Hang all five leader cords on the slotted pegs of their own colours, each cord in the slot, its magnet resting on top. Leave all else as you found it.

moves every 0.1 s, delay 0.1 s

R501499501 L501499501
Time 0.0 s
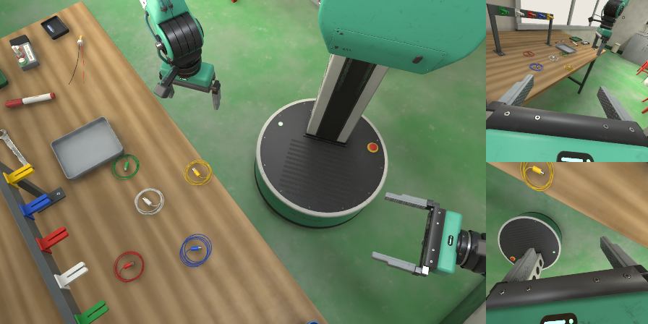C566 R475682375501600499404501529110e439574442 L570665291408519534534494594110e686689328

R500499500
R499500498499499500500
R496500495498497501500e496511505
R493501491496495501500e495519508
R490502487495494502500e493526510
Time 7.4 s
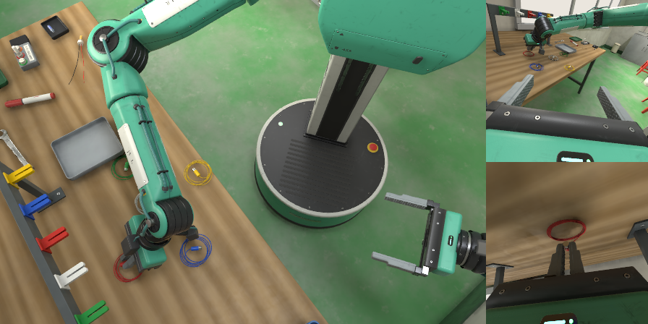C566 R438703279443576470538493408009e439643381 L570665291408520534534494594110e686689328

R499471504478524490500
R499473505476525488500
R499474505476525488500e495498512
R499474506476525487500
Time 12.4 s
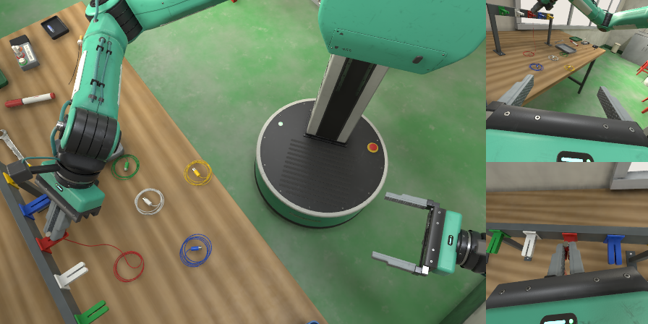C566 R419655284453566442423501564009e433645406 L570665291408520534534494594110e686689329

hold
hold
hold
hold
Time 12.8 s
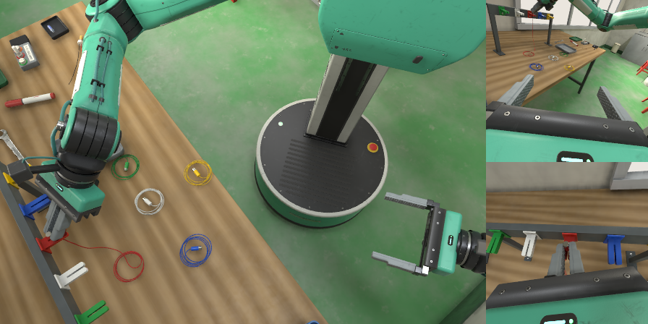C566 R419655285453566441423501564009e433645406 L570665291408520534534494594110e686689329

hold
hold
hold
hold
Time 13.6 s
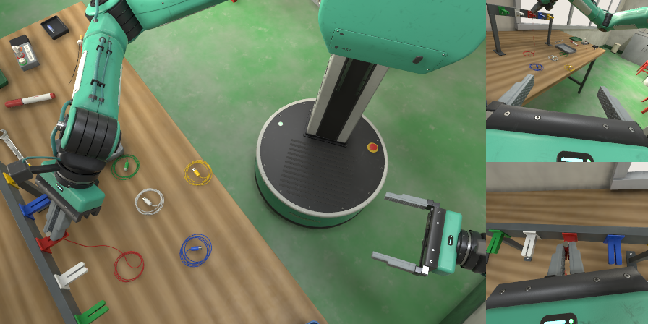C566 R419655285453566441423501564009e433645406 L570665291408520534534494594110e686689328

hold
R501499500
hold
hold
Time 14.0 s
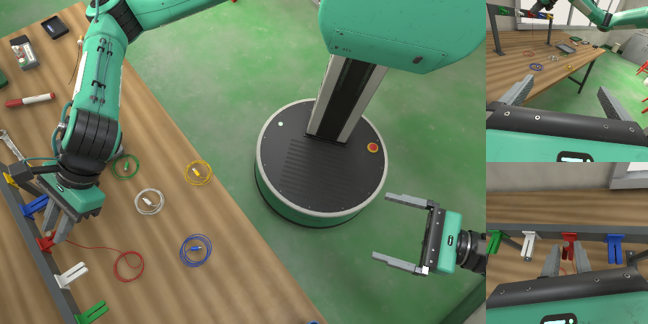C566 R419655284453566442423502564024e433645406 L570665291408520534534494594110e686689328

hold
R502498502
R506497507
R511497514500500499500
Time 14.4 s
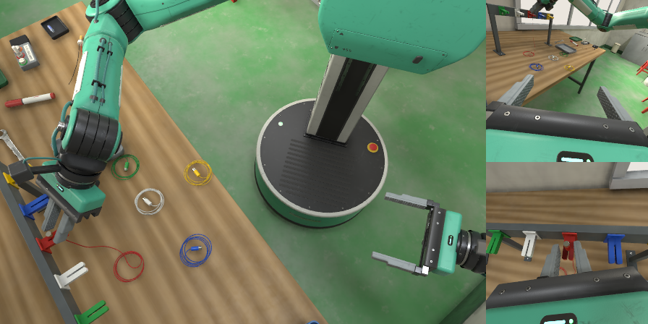C566 R419655285453566442423502564024e433645406 L570665291408520534534494594110e686689329

R518500525499503494500e495492520
R524505534497506488500
R523511535496511479500
R519516531496516470500
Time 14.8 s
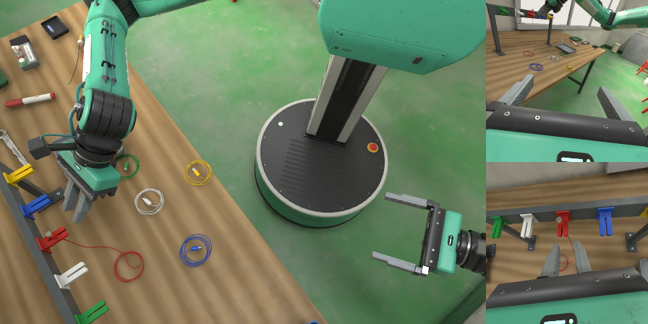C566 R427657296458570443428513568024e431642414 L570665291408520534534494594110e686689328

R515521527497519467500
R512524525499521467500
R511525524500522467500
R510526523501522468500
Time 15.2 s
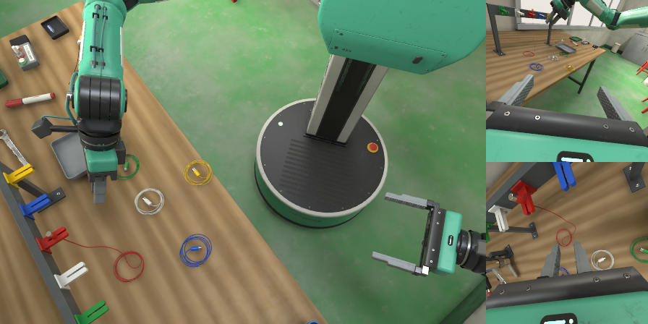C566 R433667307480584449464542583024e430640425 L570665291408520534534494594110e686689328

R509527522503522469500
R508529521505522469500
R507529518507523471500e501500507
R507531517509523471500
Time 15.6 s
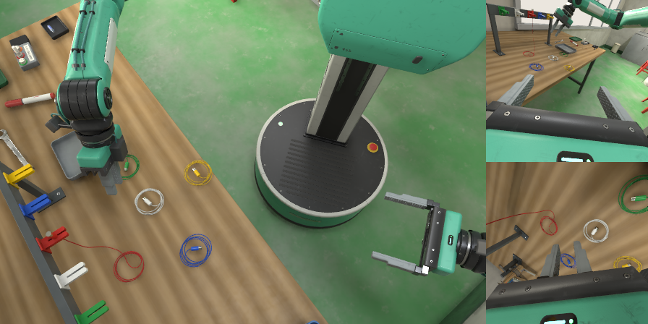C566 R436679316505590457513542590024e431638432 L570665291408520534534494594110e686689328

R506531516511523472500
R505532515512522473500
R504531512511518478500
R503529509509514484500
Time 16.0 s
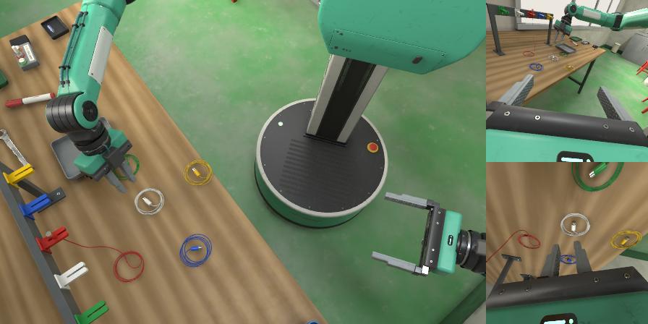C566 R438693322530589466554513583024e432641434 L570665291408520534534494594110e686689328

R503522506506508490500
R502515503503504496500
R502507502
R501502501
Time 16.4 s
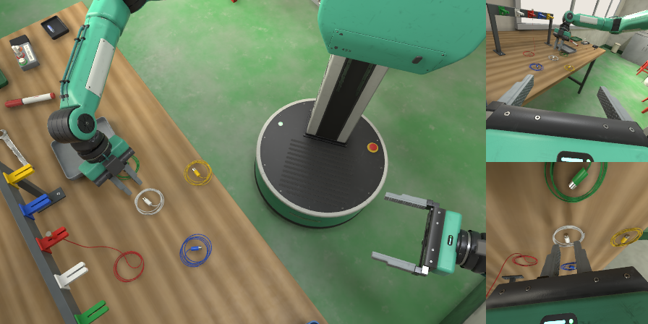C566 R438702323538587469564500577024e433646433 L570665291408520534534494594110e686689328

hold
hold
R504501498
R508505494
R511511491500499500500
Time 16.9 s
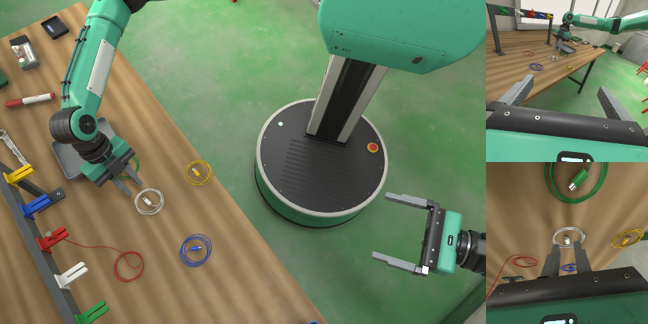C566 R439703323537588469564500577024e433647432 L570665291408520534534494594110e686689328

R513514490
R511515492
R507513495
R504509498
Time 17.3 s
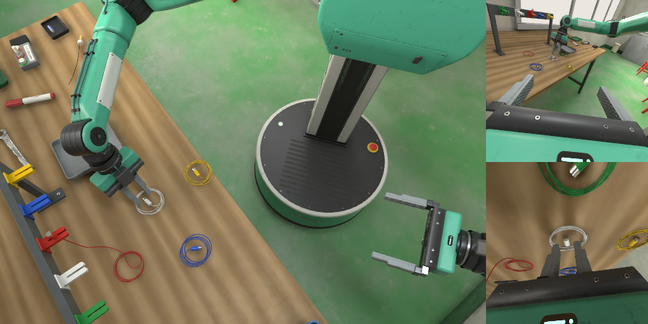C566 R443708319538588470563500578024e435653428 L570665291408520534534494594110e686689328

R503505500
R501502501
hold
hold
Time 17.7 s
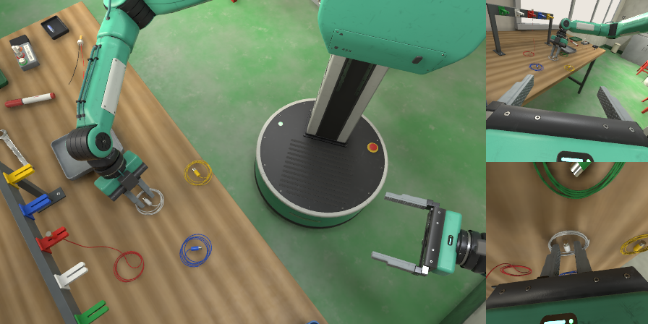C566 R444712318538588470563500578024e436655428 L570665291408520534534494594110e686689328

R501499501499500500476
hold
hold
R501498500
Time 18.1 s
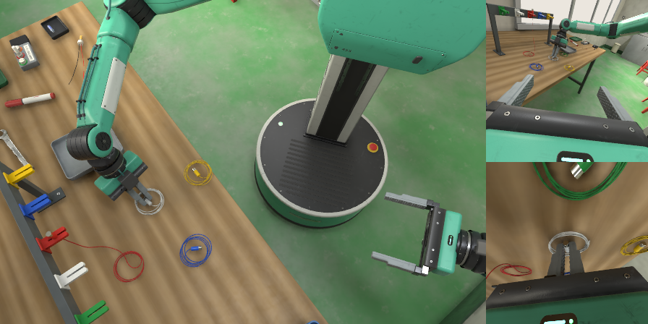C566 R444712318538587469563500578009e436655428 L570665291408520534534494594110e686689328

hold
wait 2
R501491500
R501482499500499502500
R500468494497496508500
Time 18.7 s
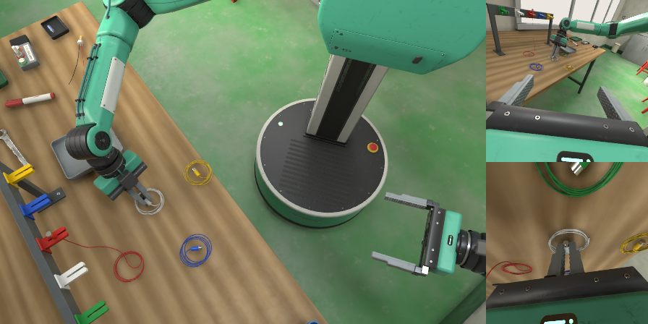C566 R444710318538587469563500578009e436654428 L570665291408520534534494594110e686689328

R501459489494492514500
R501457486492487522500
R500460484491483528500
R500462481491482531500
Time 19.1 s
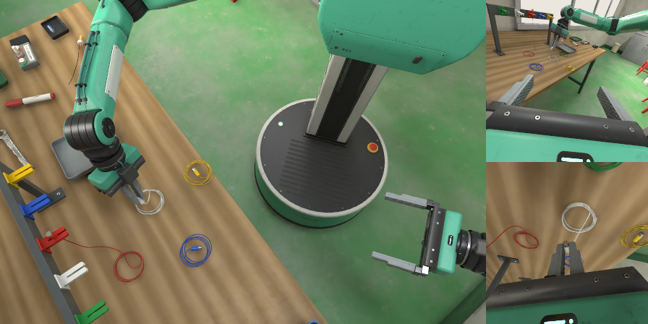C566 R444694313519592465548522585009e433648427 L570665291408520534534494594110e686689328

R500464480492482532500
R501465479495482532500
R501464477497482533500
R501465475499483534500
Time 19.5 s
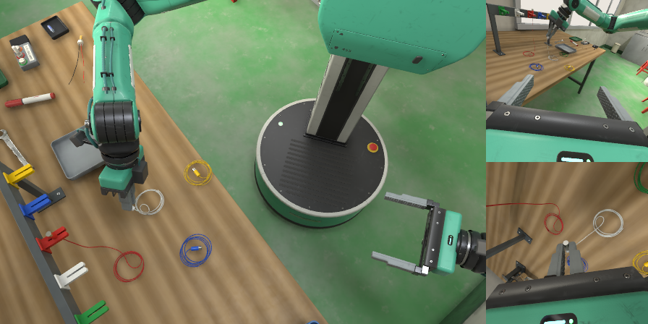C566 R443678305486589456507545589009e432647420 L570665291408520534534494594110e686689328

R502467474500484534500
R502468474502485534500
R501468473504485535500
R501469471506487535500e506497461
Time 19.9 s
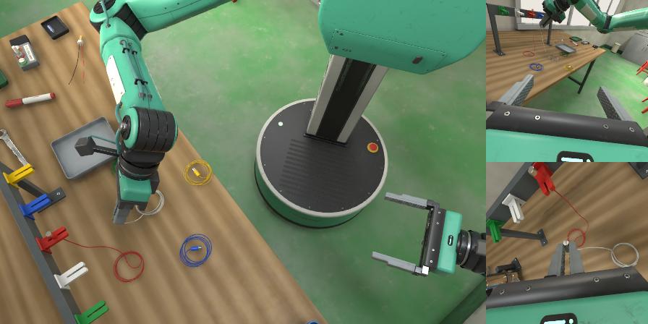C566 R444665293455574450465537586009e434648406 L570665291408520534534494594110e686689328

R500471470507488534500e507494462
R497476470506491529500e507495467
R494482472505494522500
R491489478503497513500
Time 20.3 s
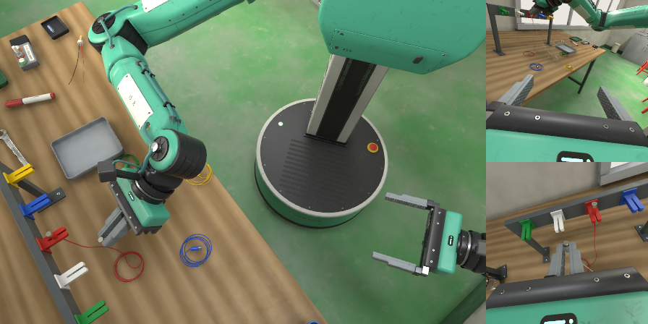C566 R443654281433553448442507581009e436646391 L570665291408520534534494594110e686689328

R491495487501498506500
R495499495
hold
hold
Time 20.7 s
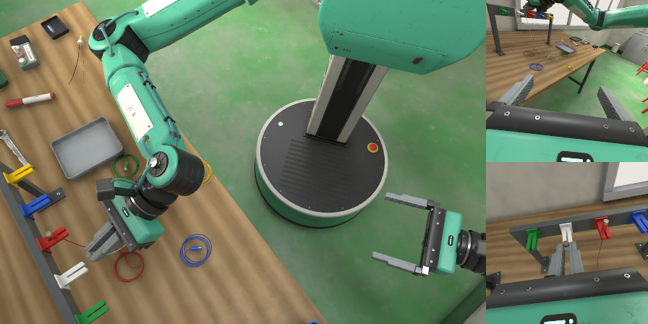C566 R440652275430548447440500580009e438646386 L570665291408520534534494594110e686689328

hold
hold
hold
hold
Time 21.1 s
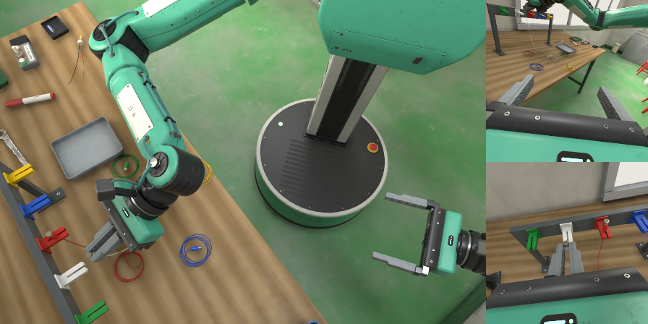C566 R440652275430548447440500580009e438646386 L570665291408520534534494594110e686689328

R498501499
R494503496
R490504493501500500500
R488503492
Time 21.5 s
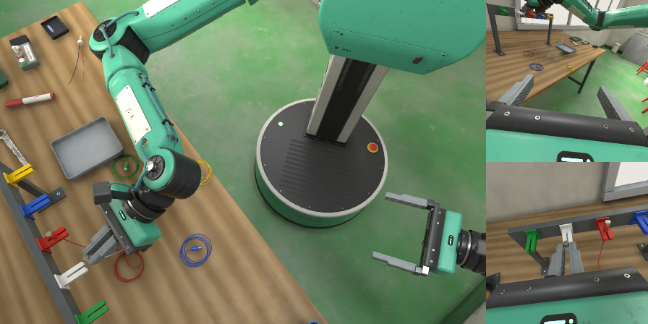C566 R437654273430549448440500580009e438646386 L570665291408520534534494594110e686689328

R488500492
R489499493
R491499494
R492500495
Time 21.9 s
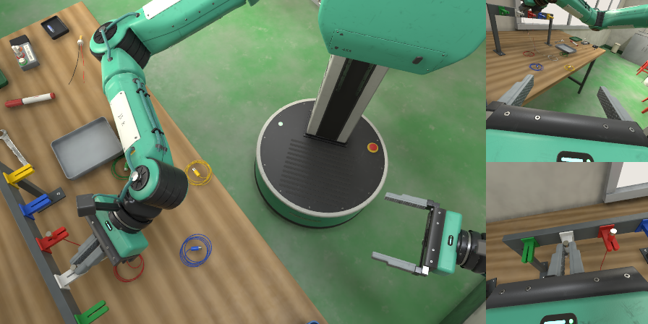C566 R432654270430549448440500580009e438646384 L570665291408520534534494594110e686689328

R495500497
R498501499
hold
hold
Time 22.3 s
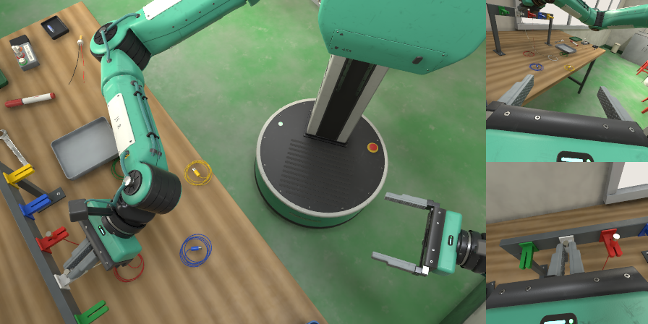C566 R430655268430549447440500580009e439646384 L570665291408520534534494594110e686689328

hold
hold
hold
hold
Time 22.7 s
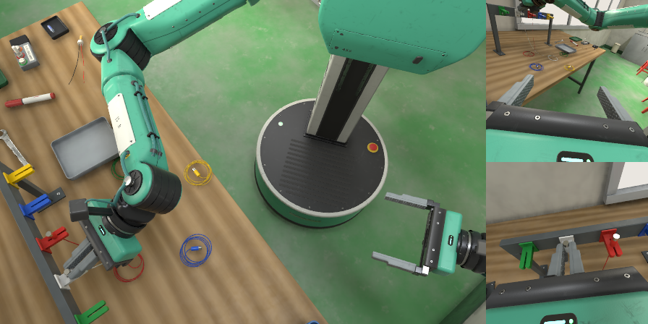C566 R431655268430548447440500580009e439646384 L570665291408520534534494594110e686689328

hold
hold
hold
R501500501500500500516
hold
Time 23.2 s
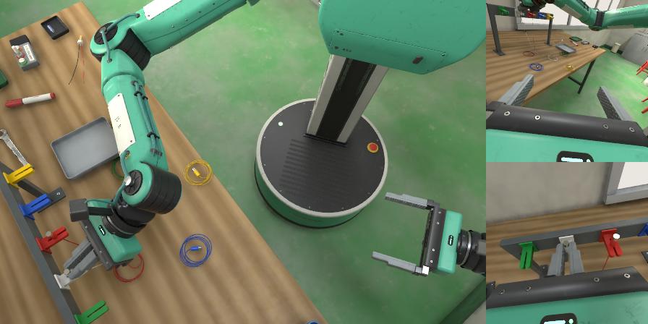C566 R431655268430548447440500580009e439646384 L570665291408520534534494594110e686689328

hold
hold
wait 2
R502498502
R507498505
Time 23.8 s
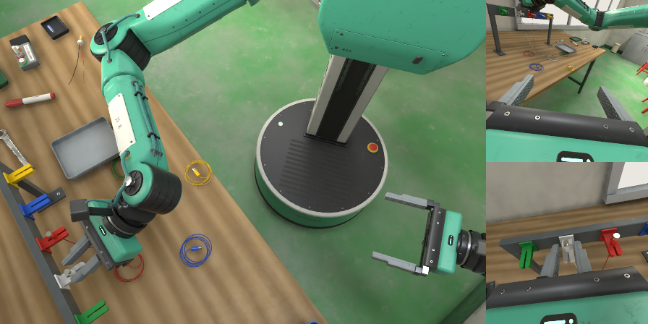C566 R431655268430548447440500580025e439647384 L570665291408520534534494594110e686689328

R514498510501499500500
R525499516506497502500e498497502
R534502521512494505500e498495500
R534506519520489508500
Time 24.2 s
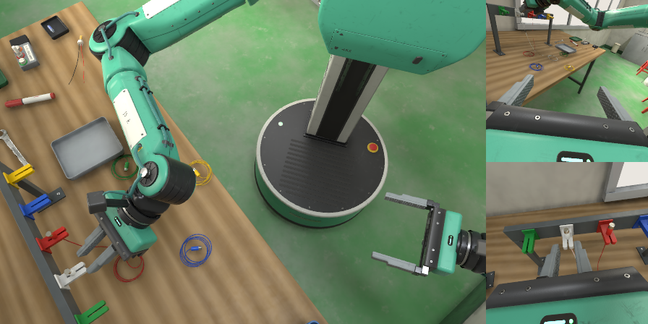C566 R438655273431550448437494578025e438646385 L570665291408520534534494594110e686689328

R530510515527485510500
R526512511531483511500
R525514510531482511500
R524515510531481510500
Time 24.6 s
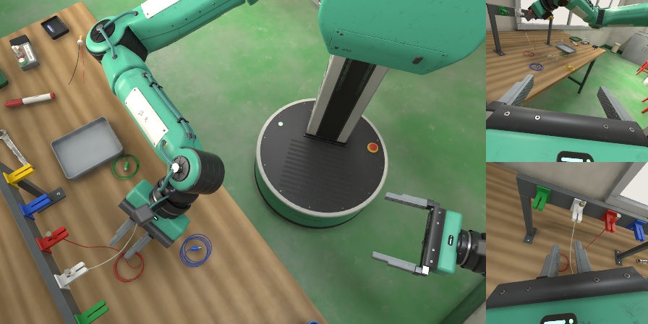C566 R450660279433559454427457552025e438643383 L570665291408520534534494594110e686689328

R523516510531480509500
R522515508530479508500e503490487
R522517508530479507500
R522518508529478507500
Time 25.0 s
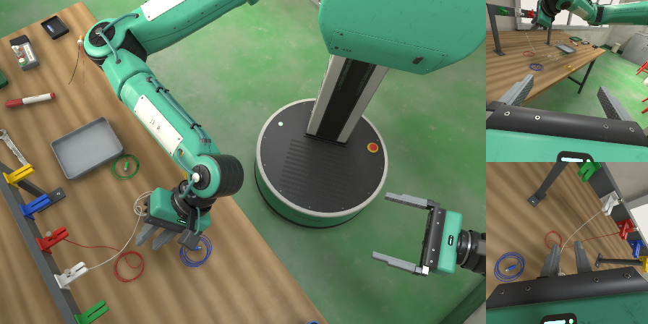C566 R460667283436568463426433504025e439640379 L570665291408520534534494594110e686689328

R521519507529477506500
R520519507529476505500
R519519507528476504500
R520520506527475503500
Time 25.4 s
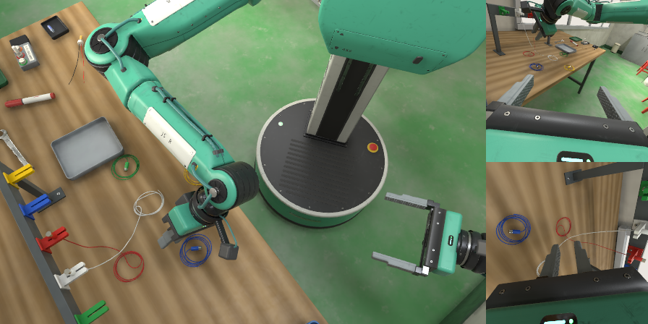C566 R468676286440576473441436451025e441638373 L570665291408520534534494594110e686689328

R519521506527475503500
R517522506527475502500
R517523505527474501500e508496485
R516523505526473500500
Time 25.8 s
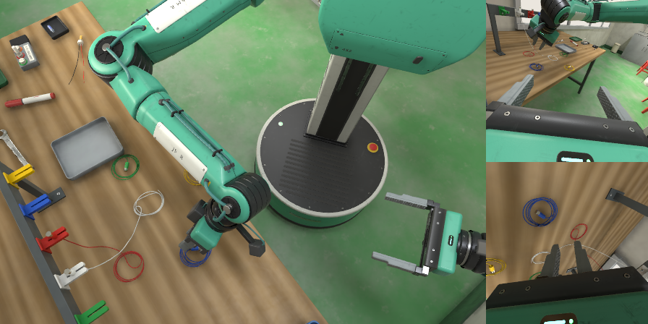C566 R476686288445582484470462413025e444637368 L570665291408520534534494594110e686689328

R514523505524474499500
R512525504521477498500
R511526503516482498500
R507521503509489499500
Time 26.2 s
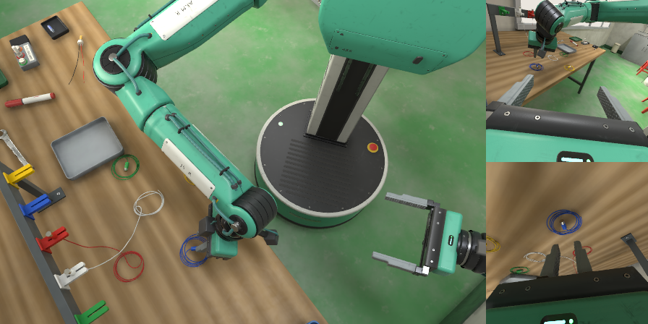C566 R482696289450586493504494400025e447637363 L570665291408520534534494594110e686689328

R504515502504495499500
R501507501
hold
hold
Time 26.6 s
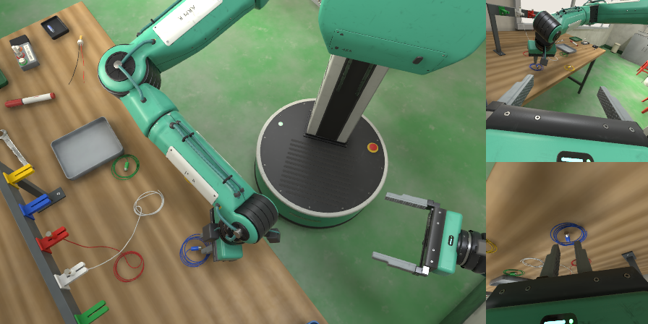C566 R483702290451587495511500401025e449639361 L570665291408520534534494594110e686689328

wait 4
R499499501
hold
R500499501
hold
R500500501
R497503501
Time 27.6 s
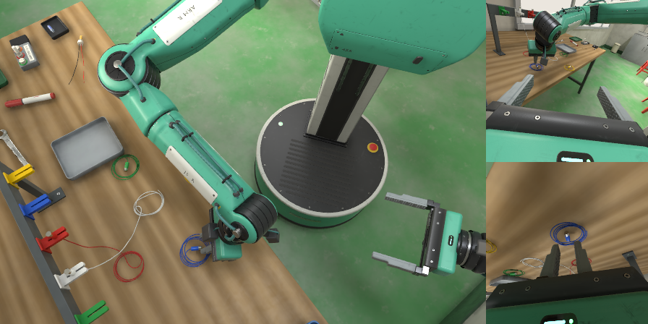C566 R483702290451587495511500401025e449639362 L570665291408520534534494594110e686689328

R494507501
R491512500
R489516499
R491516499500501501500
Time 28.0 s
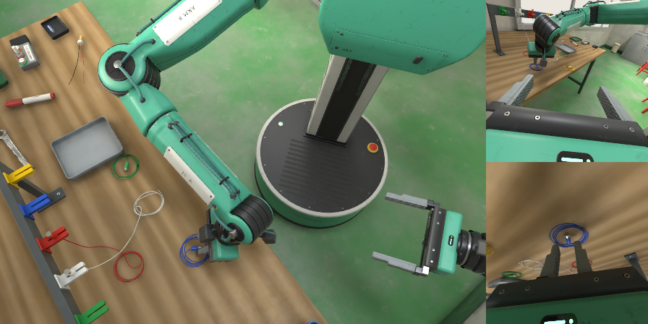C566 R480705290451587495511500401025e448640363 L570665291408520534534494594110e686689328

R494513500
R498509501
R499505501
hold
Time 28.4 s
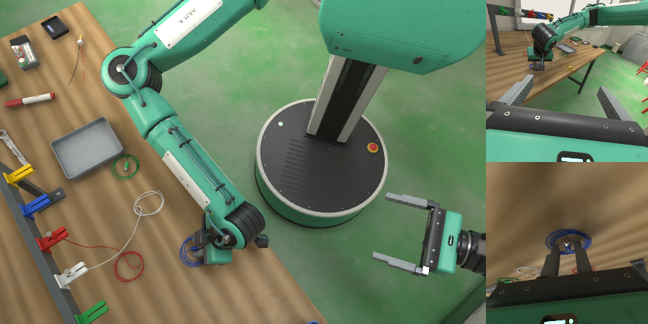C566 R477711289451587496510501400025e449643363 L570665291408520534534494594110e686689328

hold
R500499501499500500475
hold
R500499501500500500500
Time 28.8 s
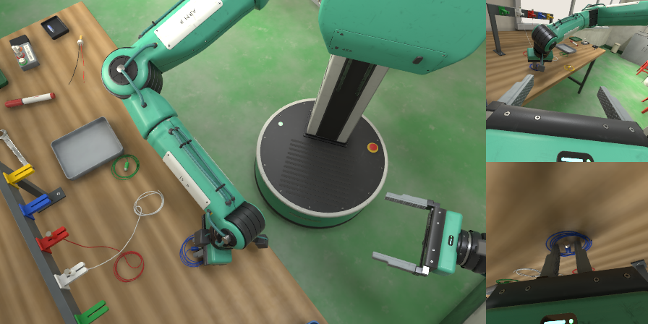C566 R477712289451587495510500401016e449643363 L570665291408520534534494594110e686689328

hold
hold
hold
R500492501
R498483501499501500500
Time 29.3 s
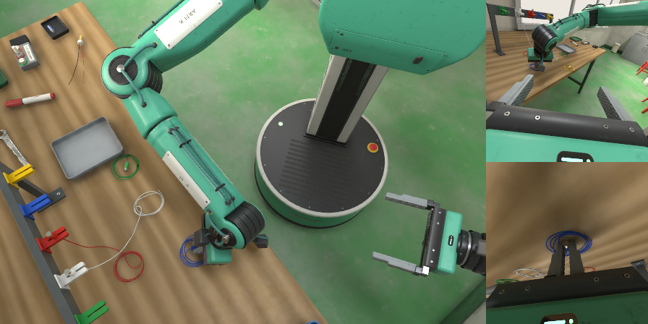C566 R477712289451587495510500401009e449643363 L570665291408520534534494594110e686689328

R492470503495506500500
R487461505489512501500e488484511
R483461507482519502500
R481465507477525502500
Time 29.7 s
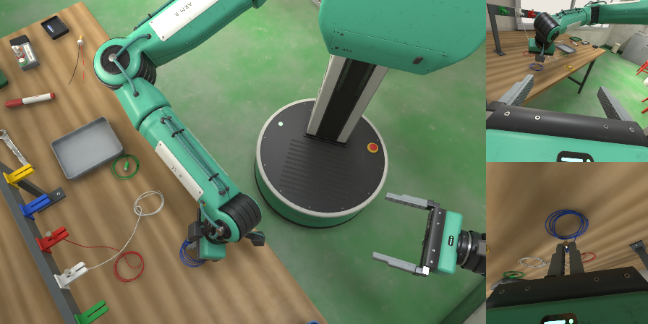C566 R474701290450586493501492400009e445638367 L570665291408520534534494594110e686689328

R480470508475527500500
R480472507474527500500
R479472508474527499500
R478473509473526498500
